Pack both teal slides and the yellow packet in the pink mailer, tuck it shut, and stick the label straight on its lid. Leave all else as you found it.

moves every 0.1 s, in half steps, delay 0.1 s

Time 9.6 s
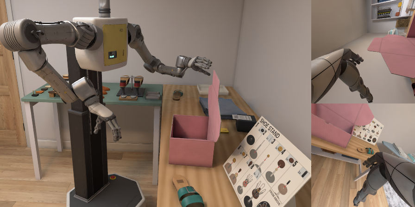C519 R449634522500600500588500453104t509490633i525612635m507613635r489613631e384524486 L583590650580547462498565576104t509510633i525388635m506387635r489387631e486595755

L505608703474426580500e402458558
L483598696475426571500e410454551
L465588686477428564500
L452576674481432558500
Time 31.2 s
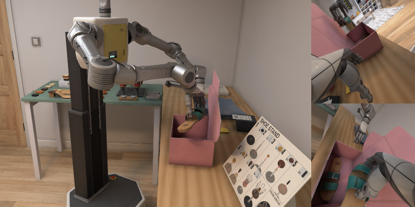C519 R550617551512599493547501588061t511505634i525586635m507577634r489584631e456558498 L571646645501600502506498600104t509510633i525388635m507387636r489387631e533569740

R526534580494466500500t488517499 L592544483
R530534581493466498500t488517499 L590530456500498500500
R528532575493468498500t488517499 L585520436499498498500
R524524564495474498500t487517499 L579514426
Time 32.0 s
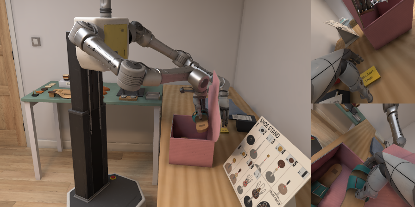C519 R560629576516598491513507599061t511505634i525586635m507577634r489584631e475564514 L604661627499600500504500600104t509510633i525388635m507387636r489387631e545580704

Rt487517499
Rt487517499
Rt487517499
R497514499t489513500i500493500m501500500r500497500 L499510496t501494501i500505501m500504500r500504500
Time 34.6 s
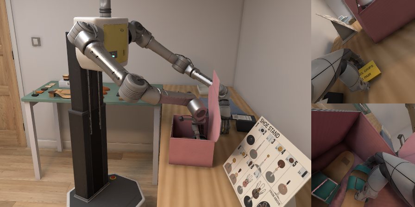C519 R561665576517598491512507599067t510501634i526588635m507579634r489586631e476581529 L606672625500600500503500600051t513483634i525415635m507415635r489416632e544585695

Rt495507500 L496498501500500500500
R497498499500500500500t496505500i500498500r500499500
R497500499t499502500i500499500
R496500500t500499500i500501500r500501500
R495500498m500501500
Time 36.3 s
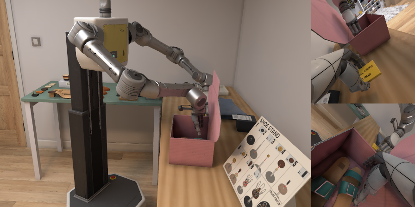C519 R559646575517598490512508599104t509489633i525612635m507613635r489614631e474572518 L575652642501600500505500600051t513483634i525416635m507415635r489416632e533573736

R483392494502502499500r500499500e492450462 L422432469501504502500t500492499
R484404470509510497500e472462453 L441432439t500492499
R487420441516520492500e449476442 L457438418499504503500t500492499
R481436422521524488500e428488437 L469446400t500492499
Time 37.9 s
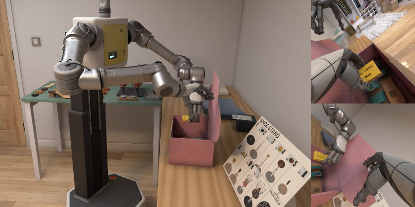C519 R551595512554582517562447558104t509489633i525612635m507613636r489613631e422562487 L549631565500600501511499599051t513483634i525416635m507415635r489416632e545584677

R550484415520528486500 Lt500492499
R563496423520528486500 Lt500492499
R574508434520530486500e562540530 Lt500492499
R580522451519530487500 Lt500492499
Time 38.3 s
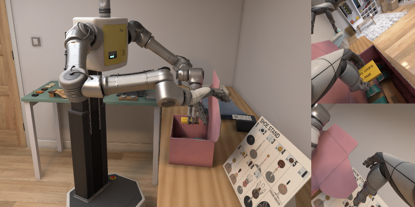C519 R564594494565574518566433535104t509489633i525612635m507613636r489613631e430570492 L548631564500600500511500599051t513483634i525416635m507415635r489416632e545585676

R580532468519528487500 Lt500492499
R569538491515524488500 Lt500492499
R553534506510518492500 Lt500492499
R528518511504512494500 Lt500492499
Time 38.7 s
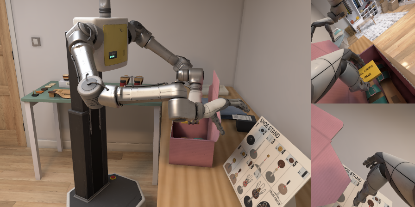C519 R580601489573566515564425515104t509489633i525612635m507613636r489613631e443579501 L548631564500600500511500599051t513483634i525416635m507415635r489416632e544585676

Lt500492499
Lt500492499
Lt500492499
Lt500492499
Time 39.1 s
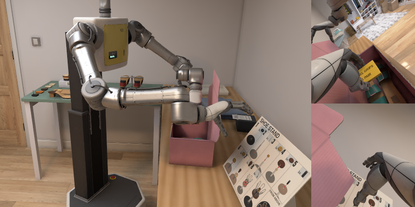C519 R581602490575565514564424513104t509489633i525612635m507613636r489613631e443580502 L548631564500600500511500599051t513483634i525416635m507415635r489416632e544585676

Lt500492499
R500496506 Lt500492499i499504500
R501496508 L500498504t500492499
L500498504t500492499
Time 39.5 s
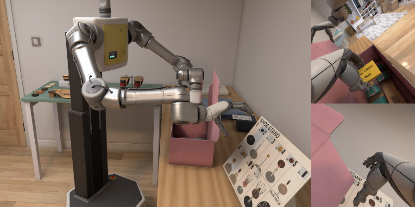C519 R581602491575565513564424513104t509489633i525612635m507613636r489613631e444580502 L548631564500600500511500599051t513483634i525415636m507415635r489416632e544585676

Lt500492499
Lt500492499
Lt500492499
L501508504t500492499
L503530503t500492499
L503552503t500492499
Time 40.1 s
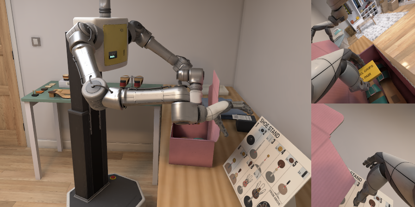C519 R581602491575565513564424513104t509489633i525612635m507613636r489613631e444580502 L549632564500600500511500599051t513482634i525415636m507415635r489416632e544586676

L505566502t500492499m500503499
L504566500t500492499
L503554501t500492499
L501544504t500492499m500502500
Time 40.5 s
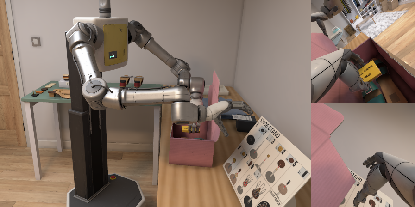C519 R581602491575565513564424513104t509489633i525612635m507613636r489613631e444580502 L550646564500600500511500599051t513483634i524415636m507416635r489416632e540591675

L501540504t500492499
L501536504t500492499
L501530502t499492499
L499524503t499492499
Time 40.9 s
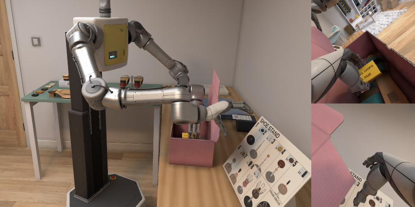C519 R581602491575565513564424513104t509489633i525612635m507613636r489613631e444580502 L551655564500600500511500599051t513483634i524415636m507415635r489416632e538594674

L499522503t499492499
L499518503t499492499
L499510503t499492499
Lt499492499
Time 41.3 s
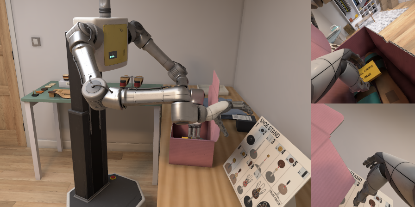C519 R581602491575565513564424513104t509489633i525612635m507613636r489613631e444580502 L551660564500600500511500599051t513483634i524415636m507415635r489416632e536595673

Lt499492499
L499496503t499492499
Lt499492499
Lt499492499
L499496503t499492499
Lt499492499
Lt499492499
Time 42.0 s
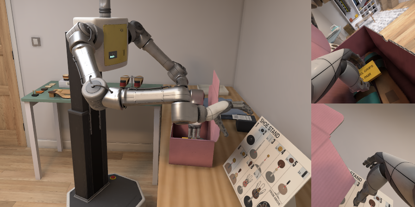C519 R581602491575565513564424513104t509489633i525612635m507613636r489613631e444580502 L551660564500600500511500599051t513483634i524415636m507415635r489416632e536595673

Lt499492499
Lt499492499
Lt499493499
L499500503t500497500i500502500m500501500r500501500
L499502503t500501500i500499500m500499500r500499500
hold
Li500499500m500499500r500499500
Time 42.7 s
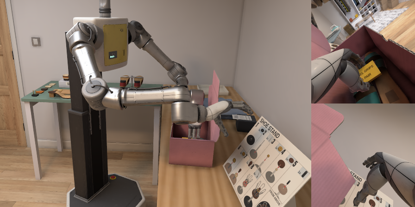C519 R581602491575565513564424513104t509489633i525612635m507613636r489613631e444580502 L551660564500600500511500599054t513484634i525414636m507414635r489415632e536595673

Lt500501500i500499500m500499500r500498500
Lt500502500i500497500m500497500r500497500
L496484501t499506500i500494500m500494500r500493500
L494464502t499509500i500492500m500491500r500491500
L495452504t498510500i500490500m500489500r500489500
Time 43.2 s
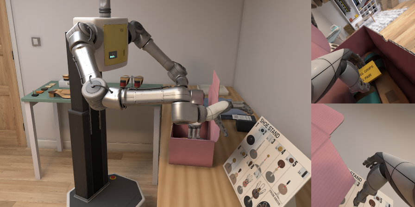C519 R581602491575565513564424513104t509489633i525612635m507613636r489613631e444580502 L551658564500600500511500599061t512488634i525410636m507410635r489410632e537594674

L493446505t498511500i500489500m500489500r500489500
L488430502t498511500i500489500m500489500r500489500e523472504
L485412506t498511500i500489500m500489500r500489500
L489406517497498499500t498510499i500491499m500489500r500490500
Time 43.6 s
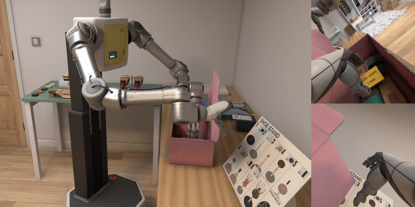C519 R581602491575565513564424513104t509489633i525612635m507613636r489613631e444580502 L549645564501600500511500599089t510502634i525396636m507396635r489396632e541589676

L497412533495492498500i500494499r500492499
L508438561490484495500i500497499
L518468587485476493500
L521484603481472490500t500501500
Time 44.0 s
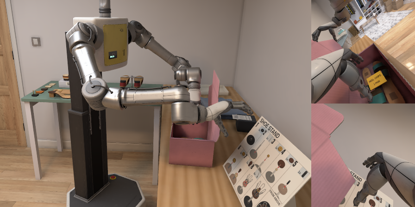C519 R581602490575565514564424513104t509489633i525612635m507613636r489613631e444580502 L550629573504600494502506600104t509509633i525388635m507387635r489387631e541589692

L519488608479470489500
L513492610481470488500
L511492609481470488500
L507490611481470488500
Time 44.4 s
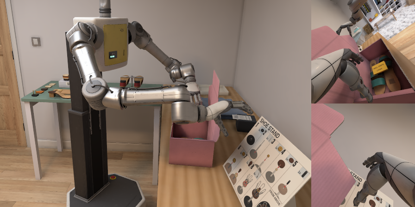C519 R581602491575565513564424513104t509489633i525612635m507613636r489613631e444580502 L554626595515597481482521596104t509510633i525388635m507387635r489387631e527597718

L505488611482470487500
L503484612483472489500
L505480611481472490500
L508474608481472488500
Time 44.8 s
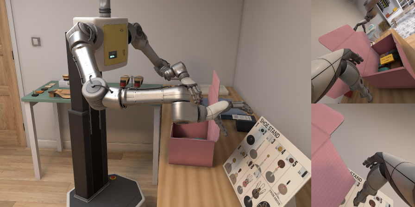C519 R581602491575565513564424513104t509489633i525612635m507613636r489613631e444580502 L556622618527592472465537586104t509510633i525388635m507387635r489386631e505600739

L513466604482470487500
L527458595482470487500
L541452583482470487500
L560448559482470487500
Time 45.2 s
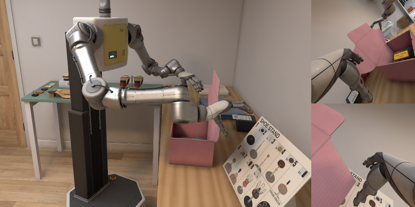C519 R581602491575565513564424513104t509489633i525612635m507613636r489613631e444580503 L561613639541585466452552571104t509510633i525388635m507387635r489386631e485601749

L576448533482470487500
L589456503482470487500
L593468480482468487500
L589480458480468486500
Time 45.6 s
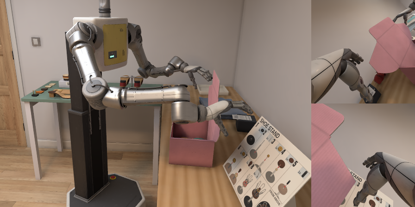C519 R581602491575565513564424513104t509489633i525612635m507613636r489613631e444580503 L578603644555576466443564551104t509510633i525388635m507387635r489386631e485612735

L578492441480470486500
L561502439485474488500
L540508447488478492500
L520508467493486494500
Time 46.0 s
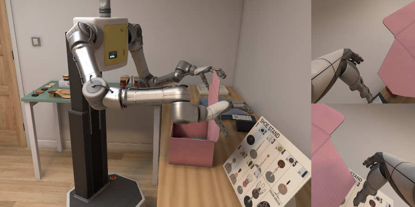C519 R581602491575565513564424513104t509489633i525612635m507613636r489613631e444580502 L594601633567567469440574531104t509510633i525388635m507387635r489386631e484625703

L506504487
hold
hold
hold
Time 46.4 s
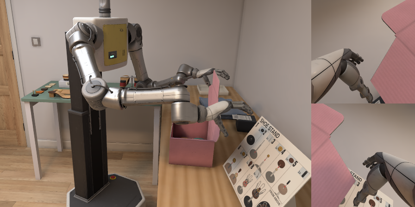C519 R581602491575565513564424513104t509489633i525612635m507613636r489613631e444580502 L596602629570565471441576527104t509510633i525388635m507387635r489386631e483626698

hold
L498500501
L498500501
hold
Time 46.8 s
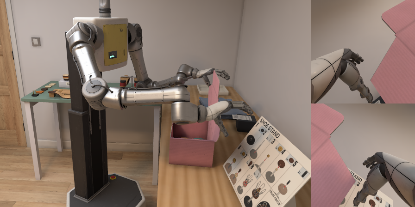C519 R581602491575565513564424513104t509489633i525612635m507613636r489613631e444580502 L596602629570565471441576527104t509510633i525388635m507387635r489386631e483626698

hold
R492496514 L491500493498502501500
R486496526501500502500 L481498484
R481494529503498503500 L472496483497502503500
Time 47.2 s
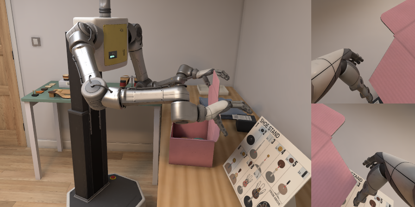C519 R580602493574566513564424513104t509489633i525612635m507613636r489613631e442580501 L595602627569565470441576527104t509510633i525388635m507387635r489386631e482626697

R476494526506496504500e484480480 L469494486496504508500
R474494522507494506500 L472496487495506508500
R475492520507492508500 L473496491495508508500
R478494521507492508500 L475498490493508511500
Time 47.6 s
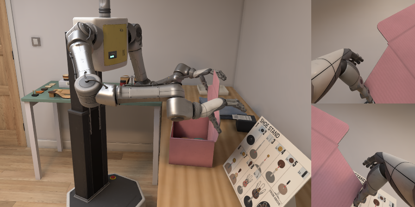C519 R575601497571568519567427512104t508486632i525612635m507613636r489613631e437575496 L589602625564568465437573527104t508512632i525388635m507387635r489386631e481626699

R479494525510492509500t501504501 L474498486492508512500
R481496529512492510500t501507502 L475498486492508512500t501496501e511496511
R483498528512492510500t501509503 L477498485492508512500t501495502e510496509
R484498527510492509500t501509503 L480500486492506512500t501495502e508498504
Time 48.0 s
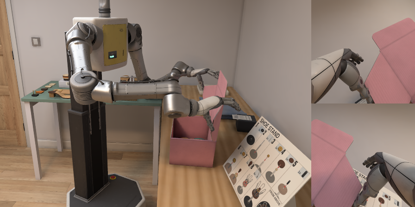C519 R570601501564572527571431512104t508486632i525612635m507613636r489613631e434571494 L583601621556571458433569528104t508512632i525388635m507387635r489386631e483625703

R486498525512492508500t501508503 L482500487492506512500t501495502e507498502
R487498522512492510500 L484500487492508512500
R489498523512492510500t501505501 L486498484492508512500
R492500524512490510500 L486500484490508514500
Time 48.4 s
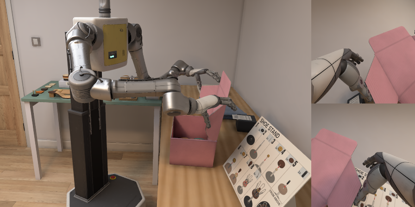C519 R567601506557574536576436512104t509491633i525612635m507613636r489613631e434569493 L579602618547574451429564529104t509509633i525388635m507387635r489386631e485624705

R492500524511490511500 L488500485490510514500
R494500524511490511500t500503501 L489500487492510514500
R495498526512490510500t500502501 L489500487492508514500
R494498524511492511500t500500501 L490500485492508512500t500499500
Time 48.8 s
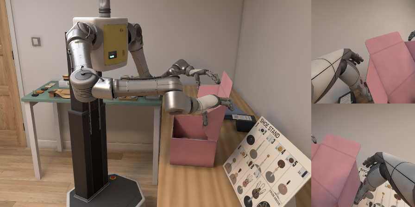C519 R565602511548575547580441513102t509494634i525612635m507613636r489613631e436569493 L576602614535575444425558530104t509508634i525388635m507387635r489386631e488623707

R493500522511492511500 L490500485492510512500
R495500521511490511500t500497499 L490500485492510512500
R498500522511490511500t500497499 L492502484492508514500t500501499
R498500522511492511500t500497499 L494502483492508514500t500501500
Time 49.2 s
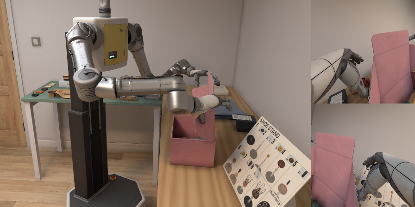C519 R564602515538574555583447515104t509492634i525612635m507613636r489613631e439568494 L574603610524574438422553533104t509508633i525388635m507387635r489386631e491622708

R498502522511492511500t500498499 L496502482492508512500t500501500
R498502522510492509500 L496502482492508512500t500501500
R498502524510492509500 L493502481493508511500
R500502530509492512500 L493502477493508511500
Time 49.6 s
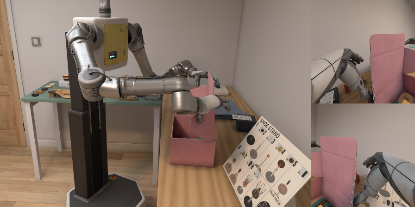C519 R564603520529572563586452516104t509488632i525612635m507613636r489613631e443569495 L573603606514573433420548535104t509511633i525388635m507387635r489386631e495620708

R502502533509492512500e529492508 L493502470493508511500
R501502538507494508500t500502501 L494502466493506511500t500498501
R502500540507494506500 L493502464495504508500
R501500542507496506500t500504501 L492500462494504507500t500497501
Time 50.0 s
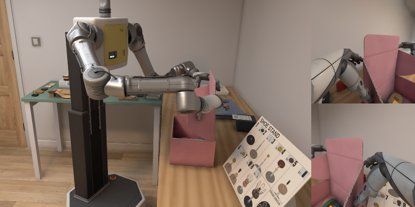C519 R564604527520571568588457519104t508487632i525612635m507613636r489613631e447568497 L572604598504570429418543538104t508513632i525388635m507387635r489386631e498620704

R499502539507496506500t501505501 L492500467496504506500t501496501
R499500526t501505501 L494500479497502503500
R500498511 Lt500496501
Rt501504501
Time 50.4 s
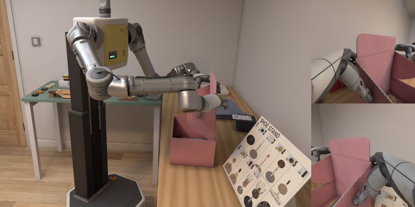C519 R564604532516569570589459520104t509490633i525612635m507613636r489613631e448568497 L571604593501569428418541539104t509511633i525388635m507387635r489386631e499620701

hold
R497498503499500498500t501505501 L497498503
R489502504498500490500 L488502502499500492500
R479506506497500482500t501505501 L477506502497500482500
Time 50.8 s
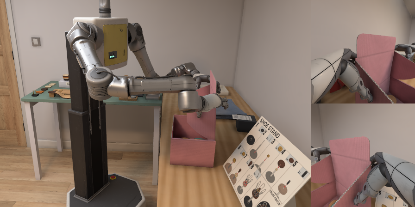C519 R564604532518569570588457520104t509492633i525613635m507613636r489613631e447569497 L570605593502569428419543539104t509510633i525388635m507387635r489386631e498621701

R472508504497500475500t500503501 L468510501497498475500
R469510503497500474500t500502500 L464512501497498474500
R470512505497500474500 L466514500497498474500
R472514504497498475500e471540513 L468516501497498474500
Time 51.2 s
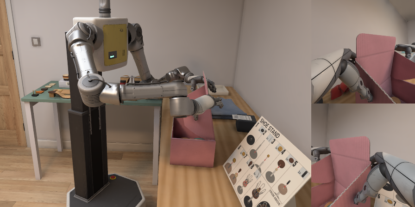C519 R558607533530566569579442521104t509492633i525613635m507613636r489613631e438578498 L564607594516566426428558537104t509510633i524387635m507387635r489386631e486625701

R472516504499498475500e474542516 L468518501497500474500
R472518504499500475500 L467520502497500474500t500497501
R470518505499500475500 L467522502497500474500i501501500
R470518505497500475500 L468522501497500474500i501502501
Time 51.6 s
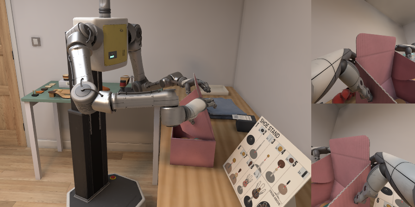C519 R552610533541561568567429523103t509493633i525612635m507613636r489613631e431587502 L558610594528560425440572535104t509509633i524387634m507387635r489386631e474627702

R472522506497500475500 L471524502497500474500i501504501
R472524506499500475500 L473528502497500474500i500505501
R474524505499500475500 L473530502498500473500i500506501
R474526503497500475500 L473530502499500475500t500498500i500504501
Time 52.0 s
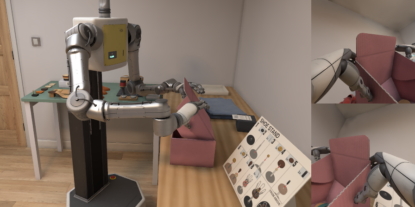C519 R547615534552553567552418524103t509494633i525612635m507613636r489613631e426597509 L552615595539552424455583534103t509509633i525392635m507387635r489386631e464628703

R471528502494498479500 L470530505506502481500i500505502
R468528501490496485500 L467532508513504489500t500499500i500505502
R468526499484494497500 L468528512518506497500
R470520499482494509500e480478475 L471522513521506505500t500499500
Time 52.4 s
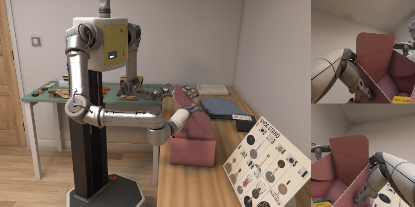C519 R541621533557552564542415532102t509494633i525612635m507613636r489613631e422602512 L546622596542554427464583542100t509508633i524396637m507387635r489386631e460627708

R471516496480494514500 L473518512522506509500i500501500
R471512496480494514500t500499501 L474518512523506511500t500501500i500499499
R468506499480494514500t499496500 L480516510522506509500t500503500i500498499
R464500501480494514500 L484514508522506507500
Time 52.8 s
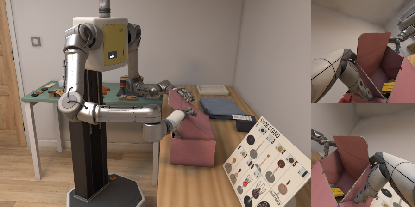C519 R534625532548567557549426546104t509492633i525612635m507613636r489613631e416595505 L541626598535569436460572556103t509509633i524393636m507387635r489386631e465625715

R460494502480494514500 L486514507520506508500
R456490503480496514500t500499500 L486514507521504509500i501504501
R453490507480494514500e467448463 L487514505522504509500i501505501
R450496508480494514500e470448466 L489516504522506509500
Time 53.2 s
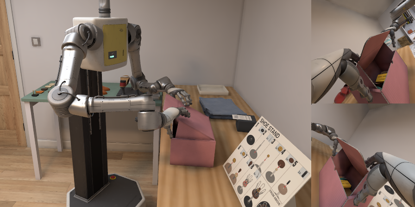C519 R525624532538579547554439558104t509490633i525612635m507613636r489613631e409585498 L538630600528580447458560568104t509510633i524392636m507387635r489386631e472623719

R439508508480494514500e460452472 L491518503521506509500i501506502
R424520513480494514500e451456478 L493520505521506509500i500506502
R412528516480494514500 L495522504522506509500i500506501
R411532518479494512500 L497520503522506507500
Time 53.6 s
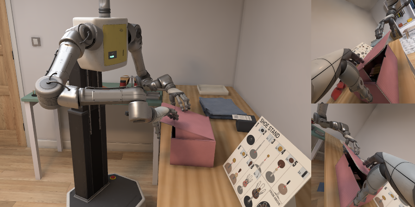C519 R509629534528589535557455569104t509490633i525612635m507613636r489613631e398575493 L536635601521589459458546578102t509510633i525396637m507387635r489386631e482620720

R423530516483494511500 L497520503520504508500
R443522513488496509500 L497518503518504508500i499503501
R469512507493498505500 L499510503i499504501
L499504503i499504501
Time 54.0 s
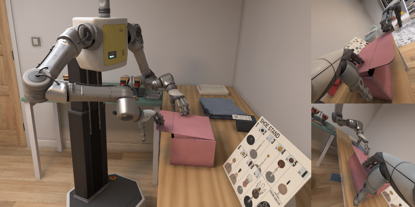C519 R496635535521594527558465574104t509490633i525612635m507613636r489613631e390570492 L535639601515594469458535584102t509510633i525397637m507387635r489386631e490619719

hold
Li499502500
hold
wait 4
R496522500500498500500
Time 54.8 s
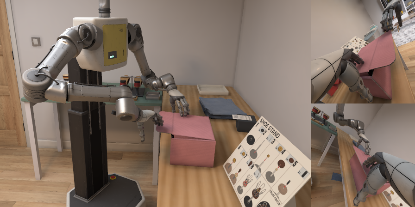C519 R496635535521594527557466574104t509490633i525612635m507613636r489613631e390570491 L535639601515594469458535584102t509510633i524397637m507387635r489386631e490619719

R491546499 Li500502501
R492556501
R494554502e509526512 Li501493499
R499550503 Li501490498
